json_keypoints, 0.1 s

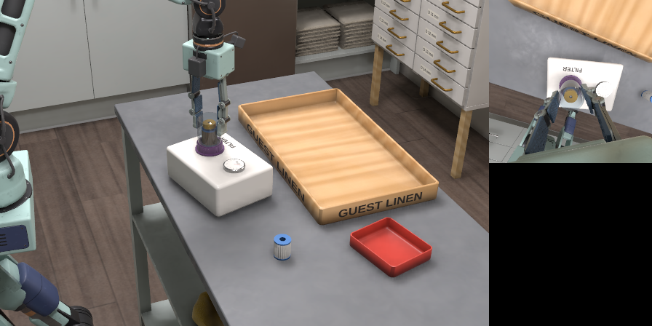R 495 84 153, 0 0 -100, 66 -75 0, 51. Base. Camera 191 -1383 974, 21 82 -53, 97 -25 0
{"arm": {"points": [495.5, 84.5, 273.2, 471.3, 110.8, 153.2, 518.7, 57.5, 153.2]}, "base": [0.0, 0.0, 0.000]}

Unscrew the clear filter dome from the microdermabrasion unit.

{"arm": {"points": [495.4, 85.0, 273.2, 464.9, 95.5, 153.5, 523.0, 73.4, 152.9]}}
